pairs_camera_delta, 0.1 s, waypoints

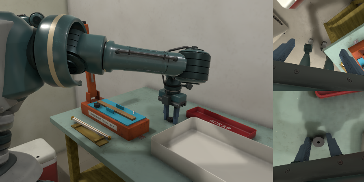R 143 116 985, -1 94 35, 67 26 -69, 38. L -424 -110 1078, 0 94 34, 99 5 -11, 110. Base. Camera 462, 0 -94 -34

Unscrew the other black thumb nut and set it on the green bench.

R: position x=+0 y=-19 z=-7 rotation rx=+0.0 ry=+0.1 rz=-0.3 | L: position x=+0 y=+0 z=+0 | base forward=+1 left=+0 turn_left=+0.0
